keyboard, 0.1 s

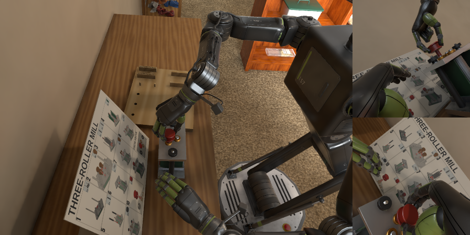R 9 650 511, -7 100 1, -87 -5 -49, 25, tips 15 27 124, 25 66 125, 6 67 126, -10 43 56, -22 41 51. L 30 732 357, -54 60 59, 48 80 -36, 96, tips 15 12 123, 21 -106 124, 4 -106 125, -13 -107 122, -28 -104 102. Base. Camera 839, 4 74 67, 100 -5 0

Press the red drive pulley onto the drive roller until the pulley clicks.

R> f1 s1 x15
